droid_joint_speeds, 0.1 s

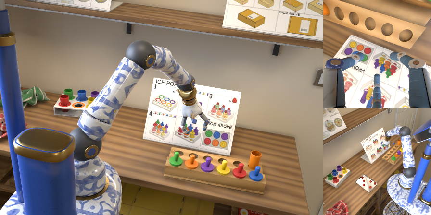R joints 40 32 11 98 -17 31 -96, 536 -309 146, 27 -23 -94, 24 96 -17, 68, tips 0 -42 146, 37 21 146, -36 21 146. Torso joints 582. Base. Camera -799 -408 957, 86 17 -48, 23 -97 8

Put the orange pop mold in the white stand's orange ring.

[0.40, 0.30, 0.08, -0.49, 0.02, 0.20, -0.47, 0.52, 0.000, 0.000, 0.000, 0.000, 0.000, 0.000, 0.000, 0.000, 0.000, 0.000, 0.000, 0.000, 0.00]
